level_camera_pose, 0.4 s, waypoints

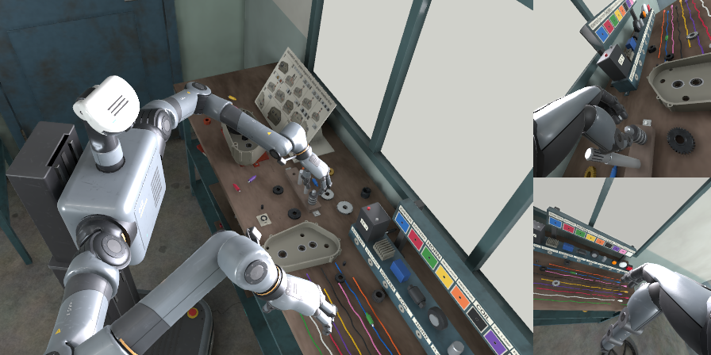R 103 853 400, 0 100 0, 100 0 -9, 96, tips 17 -13 122, 29 106 123, 6 107 125, -18 107 121. L 227 1201 1025, 4 100 -2, -89 5 44, 28, tips 16 -25 124, 25 -69 125, 6 -69 124, -13 -40 67. Base. Camera 1303, 4 75 66, 100 -5 0
R526713350500600500600500491096t500500500i500500500m500500500r500500500 L557800506504600498411505544028t500500500i500500500m500500500r500500500 B500500500

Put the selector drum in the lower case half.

L557804506505600498411505544028m500501500
